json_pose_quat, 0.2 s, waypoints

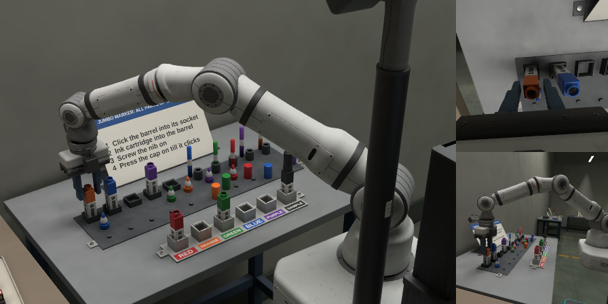R 627 428 80, 0 0 -100, 8 -100 0, 37. Base. Camera -820 907 1036, 74 -45 -49, -52 -85 -1
{"arm": {"position": [0.627, 0.428, 0.080], "rotation": [0.001, 0.999, 0.042, 0.002], "gripper": 0.037}, "base": [0.000, 0.000, 0.000]}

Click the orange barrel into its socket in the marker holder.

{"arm": {"gripper": 0.000}}
